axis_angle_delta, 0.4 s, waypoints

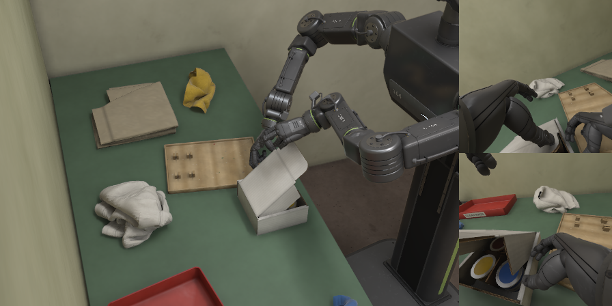R 431 -222 81, 1 72 -70, 96 -22 -20, 36, tips 13 15 105, 20 63 105, 5 64 105, -8 34 56, -18 32 50. L 439 -182 218, 26 -37 -89, -96 4 -29, 71, tips 13 2 104, 20 -81 106, 5 -81 105, -8 -34 55, -18 -33 50. Base. Camera 1160 945 1371, -34 -66 -67, -89 46 0

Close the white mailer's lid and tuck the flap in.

right position: -0.2 1.0 0.2; rotation: -0.18 0.05 -0.98 11.6; thumb: 0.0 -0.1 0.0; index: 0.0 0.1 0.0; middle: 0.0 0.0 0.0; ring: 0.0 0.0 0.0; little: 0.0 0.0 0.0
left position: 0.0 0.0 0.0; gripper: 7.1; thumb: 0.0 0.0 0.0; index: 0.0 0.0 0.0; middle: 0.0 0.0 0.0; ring: 0.0 0.0 0.0; little: 0.0 0.0 -0.1
base: 0.0 0.0 0.0
